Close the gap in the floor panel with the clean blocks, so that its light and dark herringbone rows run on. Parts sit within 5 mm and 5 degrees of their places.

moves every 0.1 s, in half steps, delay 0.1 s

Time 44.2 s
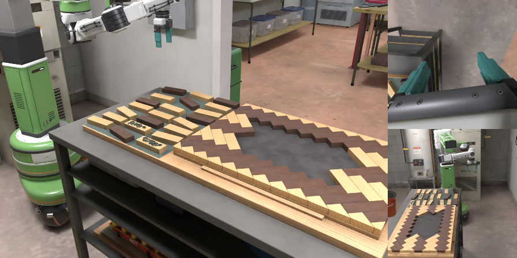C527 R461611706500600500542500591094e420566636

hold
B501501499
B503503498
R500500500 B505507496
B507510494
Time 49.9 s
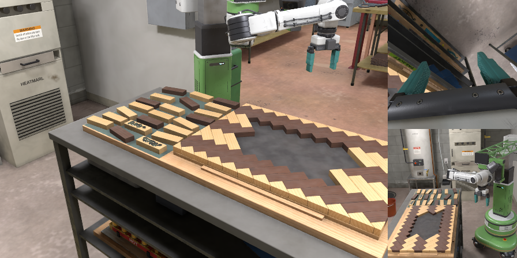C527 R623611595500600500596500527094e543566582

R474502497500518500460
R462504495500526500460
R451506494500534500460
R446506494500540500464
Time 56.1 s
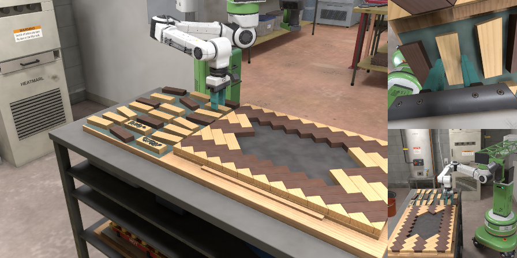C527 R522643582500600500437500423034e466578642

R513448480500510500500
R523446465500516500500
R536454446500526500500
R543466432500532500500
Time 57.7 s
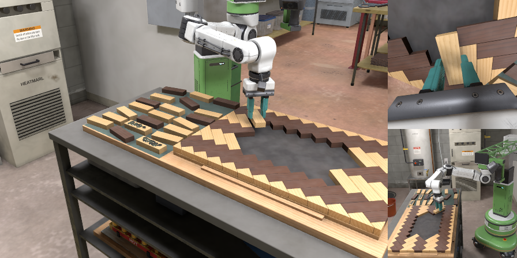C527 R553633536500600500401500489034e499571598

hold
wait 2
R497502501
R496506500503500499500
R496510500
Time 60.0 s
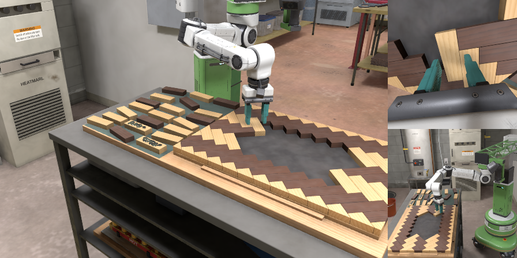C527 R551637537500600500401500488046e498573598

R479476564500476500500
R472482582500468500500
R471488591500464500500
R469494595500462500500
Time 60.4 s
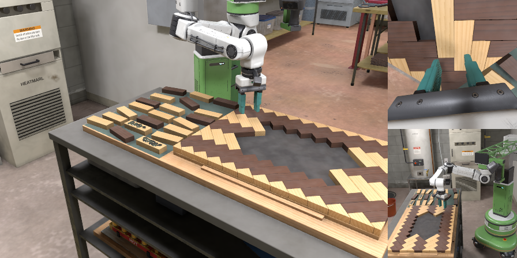C527 R547633551500600499405500470046e489569607

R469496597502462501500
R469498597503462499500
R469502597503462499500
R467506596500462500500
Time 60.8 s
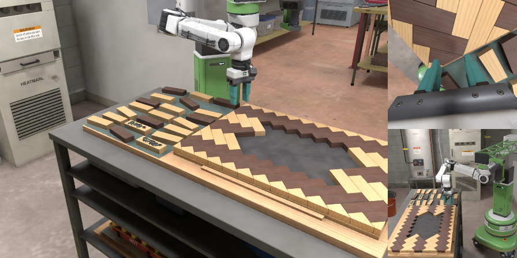C527 R540632570500600500416500446046e478568621

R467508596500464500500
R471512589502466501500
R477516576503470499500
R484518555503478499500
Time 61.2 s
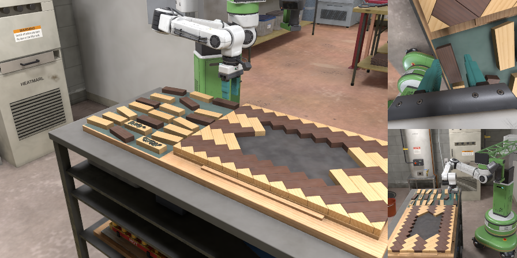C527 R534634589500600499433499426046e469570638

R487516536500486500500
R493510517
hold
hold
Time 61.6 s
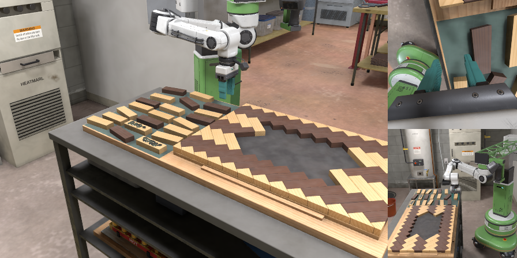C527 R531637596500600499439499420046e466572646

R496500495
R489498487502498501500
R477496472
R467496460500496500500
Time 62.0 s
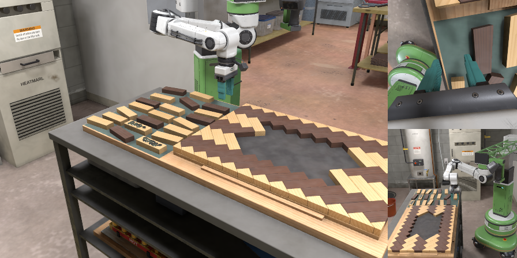C527 R530637594500600500440500420046e466572646

R461498454
R460502456500496500500
R469502465500496500500
R480502478
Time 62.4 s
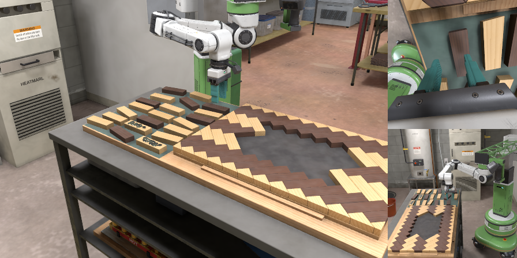C527 R522637585500600500442500418046e466574645

R490502490
hold
hold
hold
R499506497
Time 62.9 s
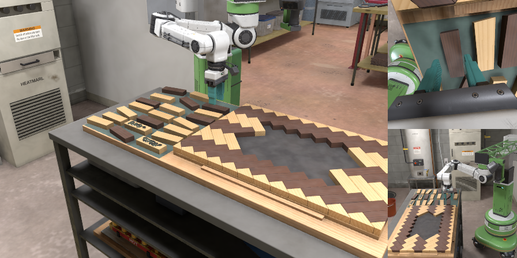C527 R520637583500600500443500418046e466575645

R497516496
R497524496
R498522499
R498518499
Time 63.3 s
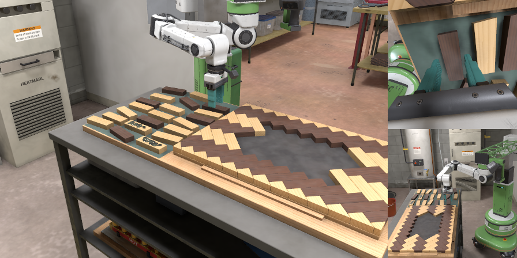C527 R520641582500600500443500418046e466576644

R500512500
hold
hold
R500500500500500500480
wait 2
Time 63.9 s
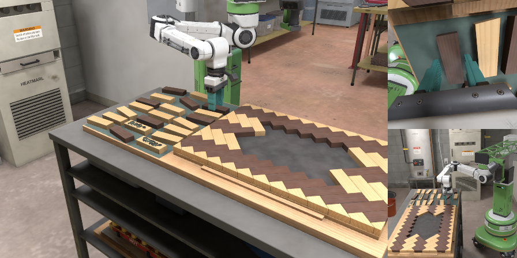C527 R520643582500600500443500418046e465578644

hold
hold
hold
hold
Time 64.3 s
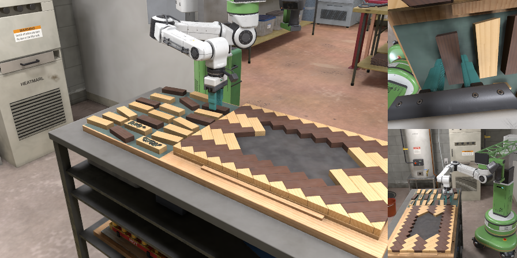C527 R520643582500600500443500418035e465578644

hold
R500500500500500500492
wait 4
R501482498
R504464493500498500500
R510450478500494500500
R516446458500488500500
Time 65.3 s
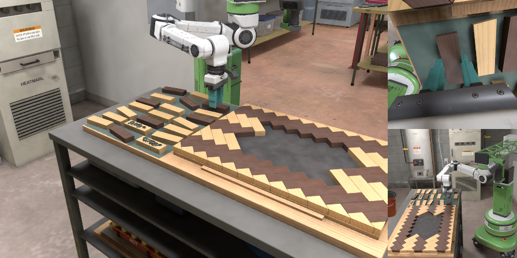C527 R520640581500600500443500418035e466576643

R523454435499480502500
R532468420500474500500
R538482409500470500500
R539490403498470499500
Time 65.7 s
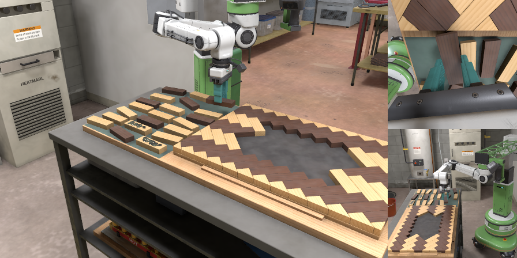C527 R525631569500600500454500411035e471572632

R538496400497470501500
R537500402499468502500
R539502403500468500500
R538502400498468499500
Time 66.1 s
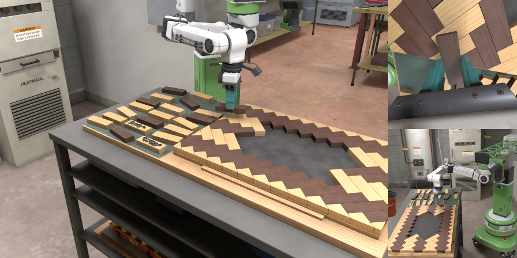C527 R533629549500600500475500403035e482573614

R538502400497470501500
R537506402497470501500
R533510413500472500500
R527516428500476500500
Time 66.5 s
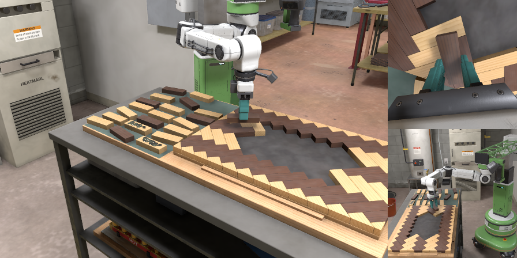C527 R541630528500600500497500400035e497576598

R519518449497484501500
R510518469497492501500
R503510486
R502502496500498500500
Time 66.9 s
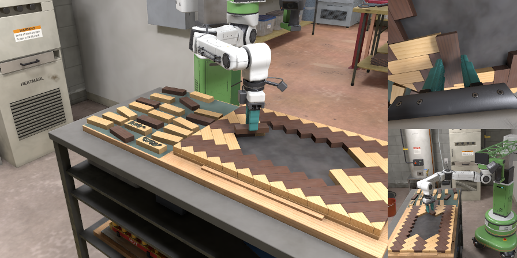C527 R545633517500600500509500400035e508579590

R500498500
hold
hold
hold
R500504500
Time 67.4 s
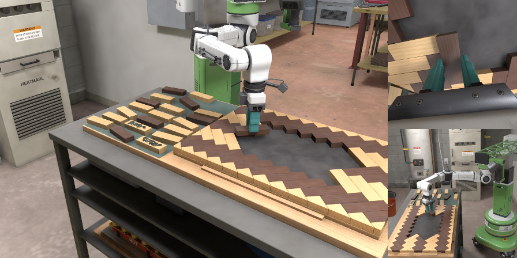C527 R546634516500600500510500401035e509579590

R498510499
R498514499
R497516501498502499500
R496516503
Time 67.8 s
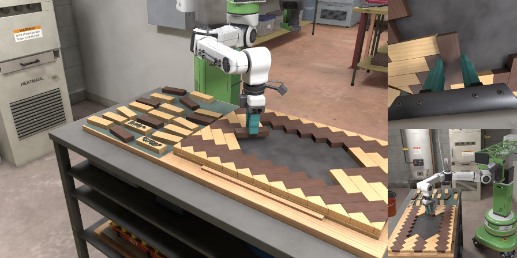C527 R545636516500600500510500401035e509580590

R496514503
R499508502
R499504502500500500512
R499502502
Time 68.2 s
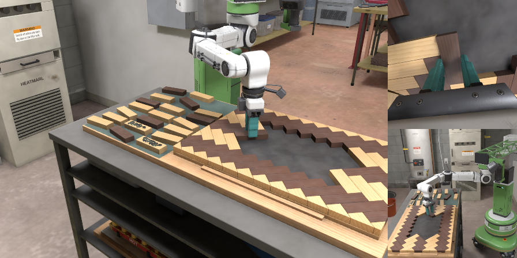C527 R545639516501600499510499400035e507582590

hold
hold
hold
hold
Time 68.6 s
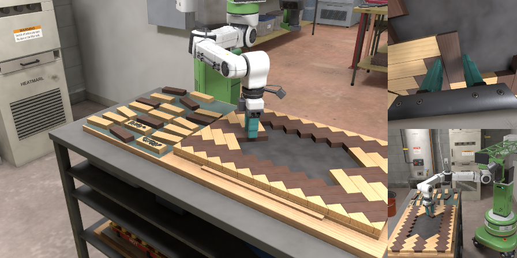C527 R545639517501600499510499400046e507582591

hold
hold
R496486512500502500500
R489474524500506500500
R482468547500512500500
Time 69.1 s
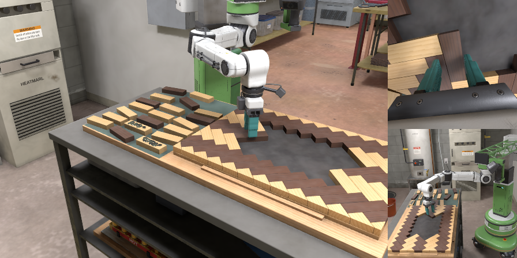C527 R544637518501600500508499400047e506581591

R475476568500516500500
R467480587500520500500
R463486598502524501500
R462490604502524501500
